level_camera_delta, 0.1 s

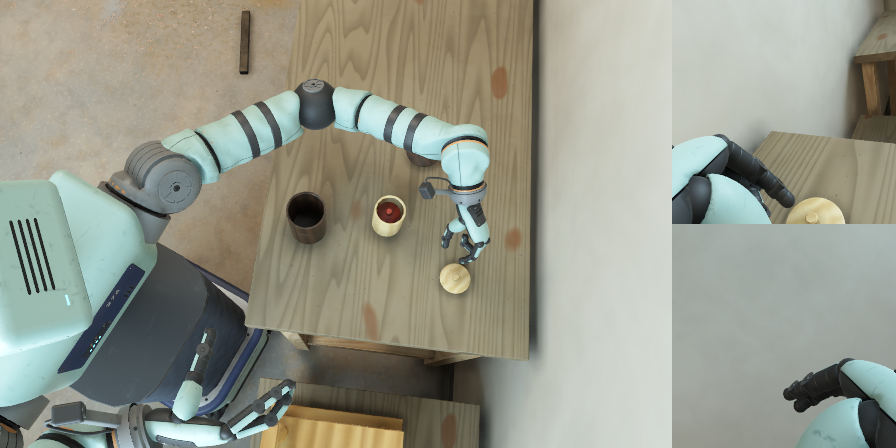R -93 570 26, 53 8 84, 85 -4 -53, 81, tips 13 -10 103, 18 89 104, 3 90 105. L 222 951 243, -30 90 -32, -70 2 71, 17, tips 13 -19 105, 13 -60 106, 5 -36 62. Camera 1893, 0 95 30, 100 0 0

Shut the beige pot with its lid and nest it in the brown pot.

R500500500500500500500 L522524482494492508499t500500500i500501500m500500500
